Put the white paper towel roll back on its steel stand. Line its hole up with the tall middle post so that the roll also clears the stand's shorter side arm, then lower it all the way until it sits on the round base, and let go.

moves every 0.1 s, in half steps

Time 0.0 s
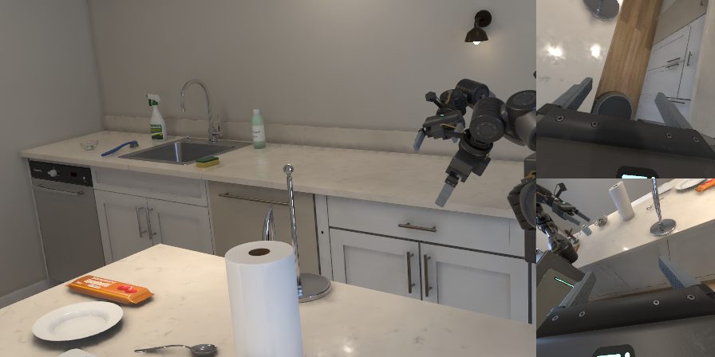C514 R611614773455537419420523555110e694622845 L594616658472580553556469577110e637595568

L500500500500500500460
L487494506499500502460
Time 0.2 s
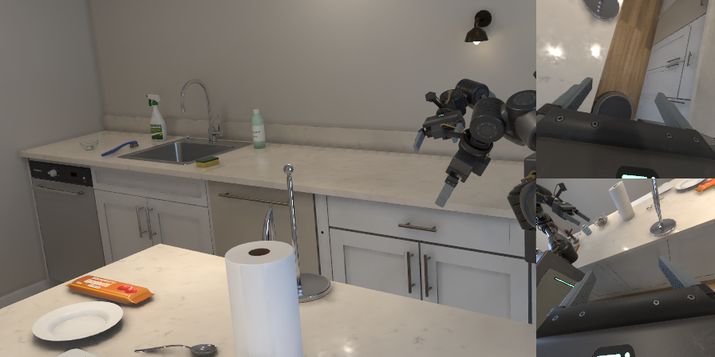C514 R611614773455537419420523555110e694622845 L594616658472580553556469577104e637595568

L463484517496500502460
L439474530495500504465
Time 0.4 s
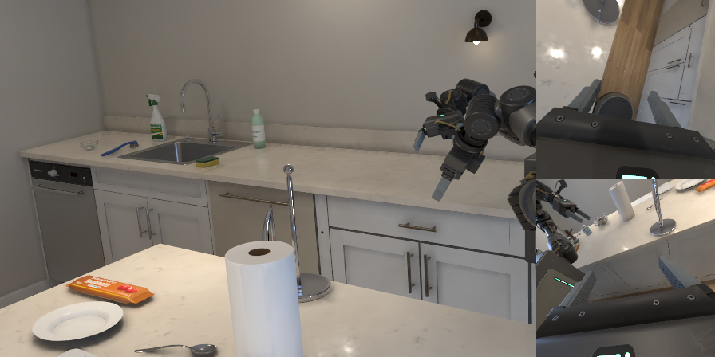C514 R611614773455537419420523555110e694622845 L590614659472581552556470577076e635592570

L420468540492500505500
L409462542492500505500
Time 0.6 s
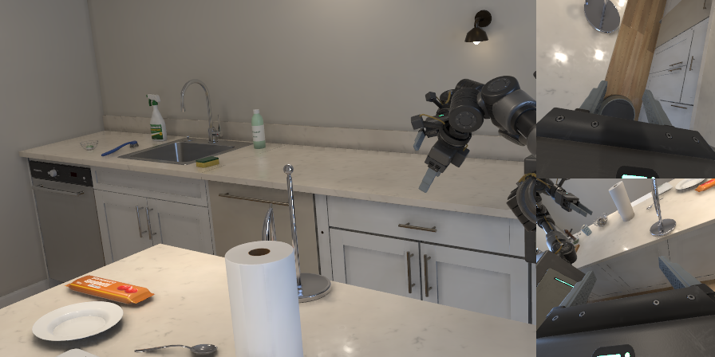C514 R610614773455537419420523555110e694622845 L581611664471582550557473578062e631584574

L403458545494500506500
L400456546493500507500
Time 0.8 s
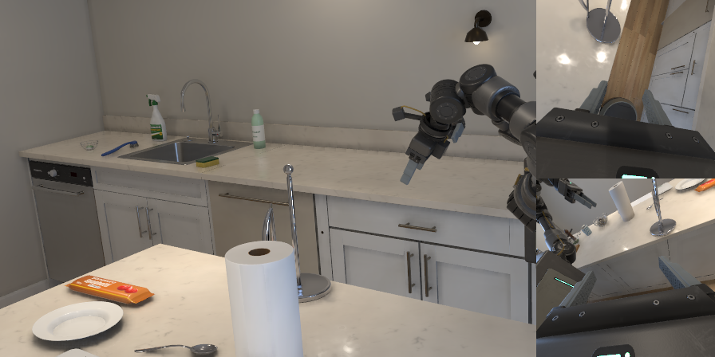C514 R610614773455537419420523555110e694622846 L574607667470582548557475578062e626575580

L398458544493498507500
L397458546493498507500e440438576
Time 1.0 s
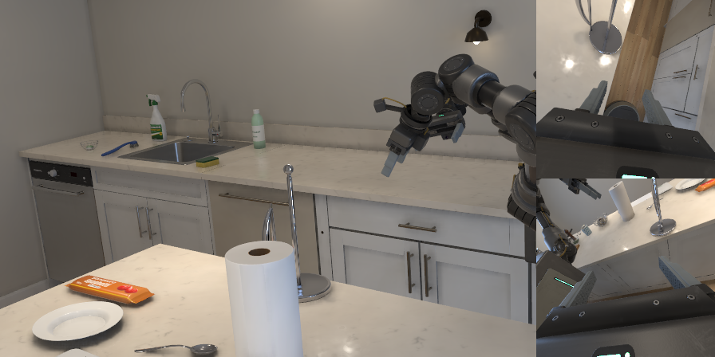C514 R610614773455537419420523555110e694622845 L564603671468583546558479579062e622566588

L399460547493500507500e435450577
L397462546493500507500e430460581
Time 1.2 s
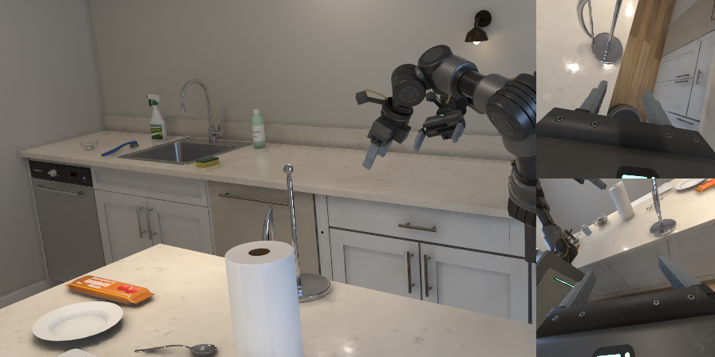C514 R611614773455537419420523555110e694622845 L554599676467584544558482579062e615561596

L397464546493500507500e430466584
L396466548493500507500e430472588
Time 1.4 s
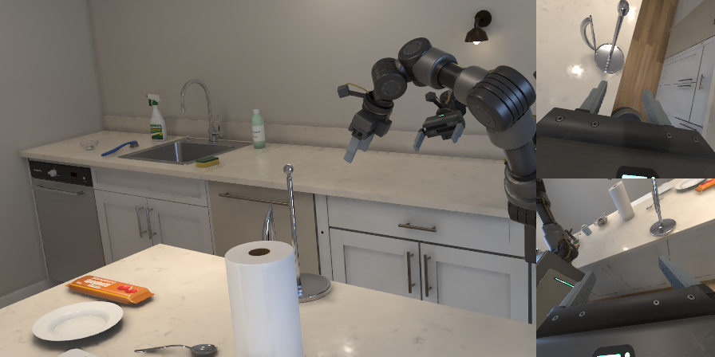C514 R610614773455537419420523555110e694622845 L544596680465584541558485580062e608557605

L396470548493500507500e431478591
L393476548493498507500e429486597
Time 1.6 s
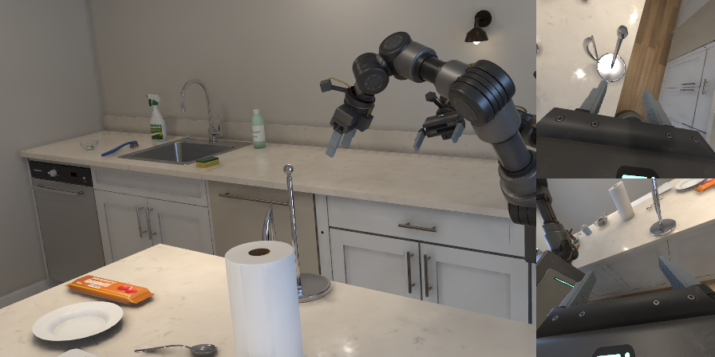C514 R611614773455537419420523555110e694622845 L531592686463585538559489580062e601555614

L393484548490498508500e435490603
L396498548489500510500e438498601
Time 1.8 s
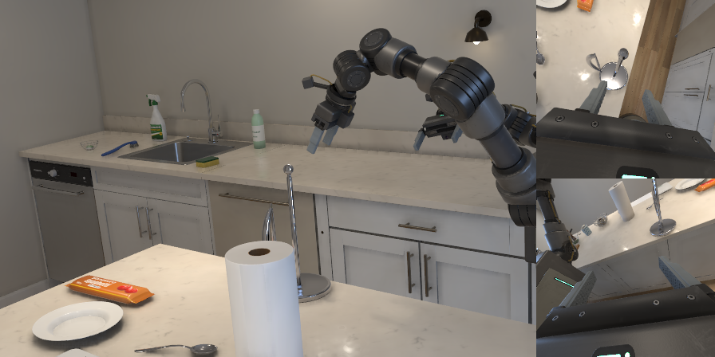C514 R610614773455537419420523555110e694622845 L520591691461585535559493581062e594554624

L405512546489500510500e447504592
L424528537492500509500
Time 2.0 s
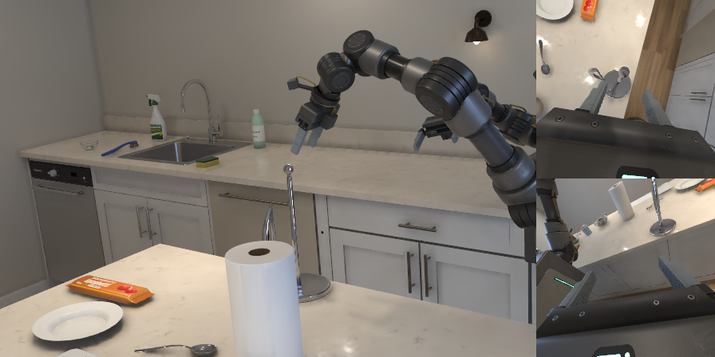C514 R610614773455537419420523555110e694622845 L513592695459585533559497581062e589554634

L447538528
L471532515
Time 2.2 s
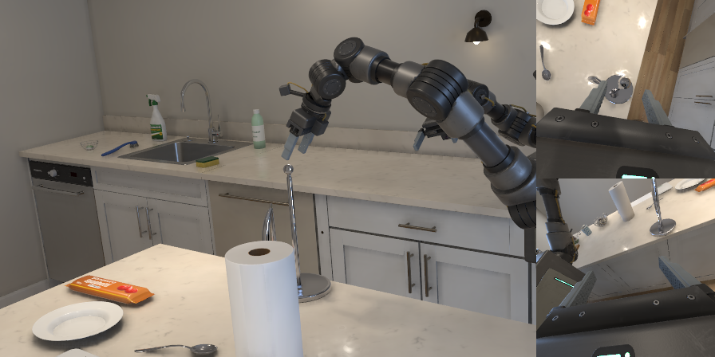C514 R610614773455537419420523555110e694622845 L507596698458585531559500581062e585555638

L488516504
hold
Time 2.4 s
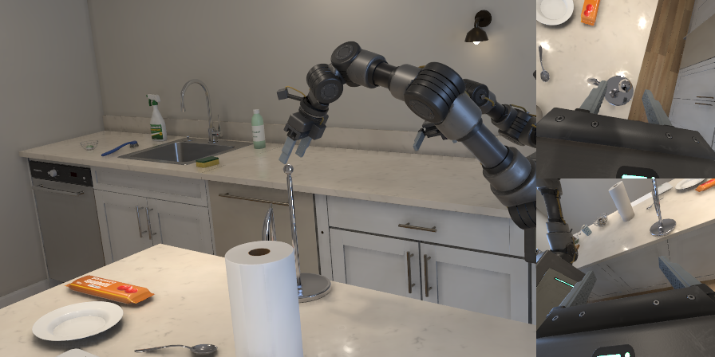C514 R610614773455537419420523555110e694622846 L506598699457585531559500581062e584556639

hold
hold
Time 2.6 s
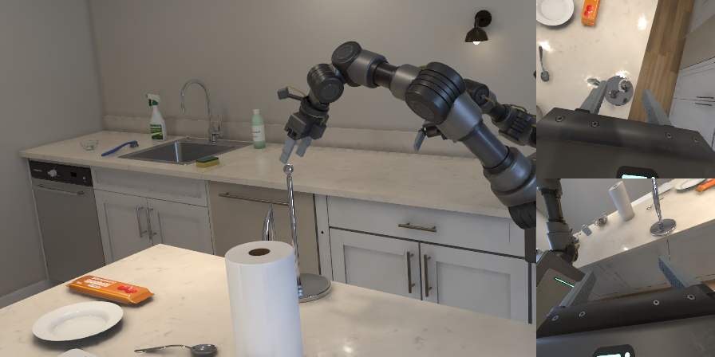C514 R611614773455537419420523555110e694622845 L506598699457585531559500581062e584556638

hold
L500502500
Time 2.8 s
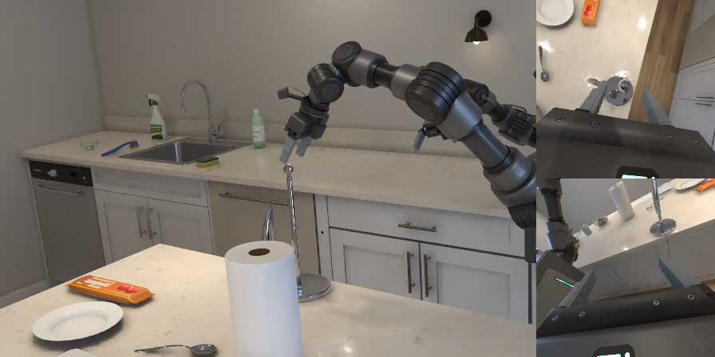C514 R610614773455537419420523555110e694622846 L506598699457585531559500581062e584556638

L495512504
L489526507
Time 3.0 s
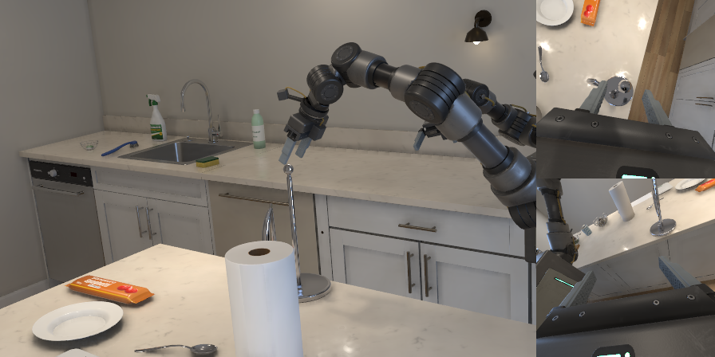C514 R611614773455537419420523555110e694622845 L505599699457585531559500581062e584557638

L485540509498498499500
L485546509
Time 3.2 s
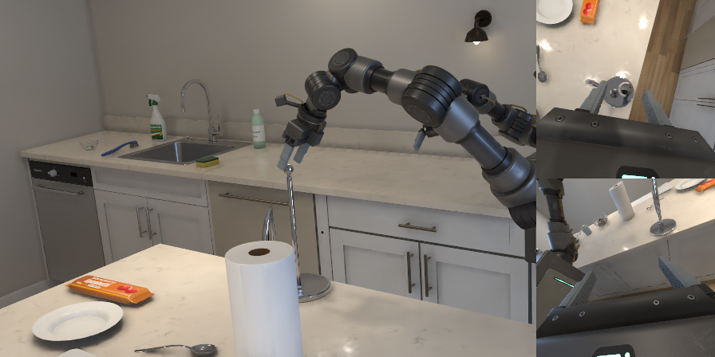C514 R611614773455537419420523555110e694622846 L504602700457585531559500581062e582558639

L487540509
L492528505
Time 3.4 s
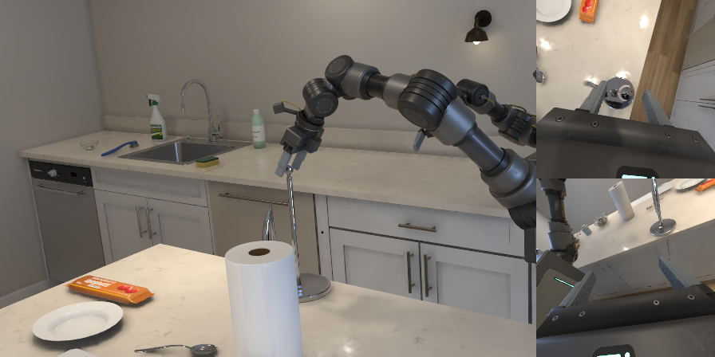C514 R610614773455537419420523555110e694622846 L502608701457585530558500581062e580560639

L498514503
hold
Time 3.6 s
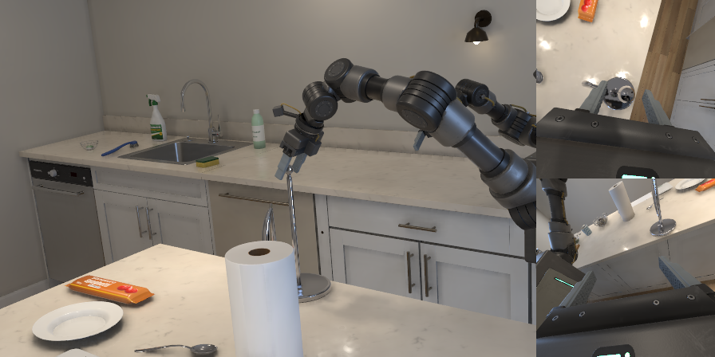C514 R610614773455537419420523555110e694622845 L502609701457585530558500581062e579561639

hold
L500500500500500500460
L500500500500500500460
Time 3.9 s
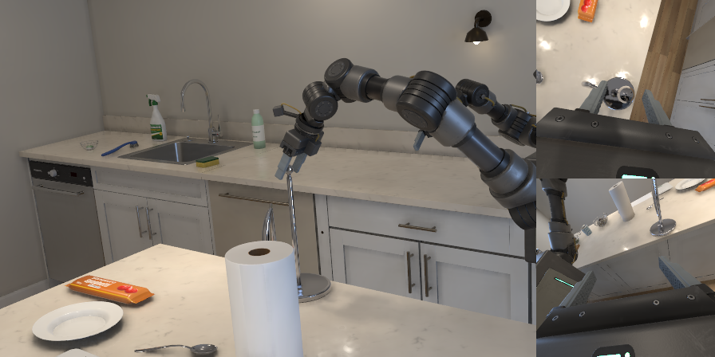C514 R610614773455537419420523555110e694622845 L502609701457585530558500581062e579561639

L500500500500500500460
hold
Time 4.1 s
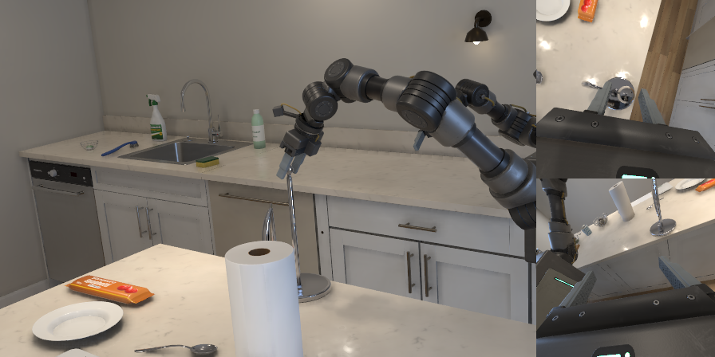C514 R610614773455537419420523555110e694622845 L502609701457585530558500581041e579561639

L500498500500500500460
L500500500500500500466
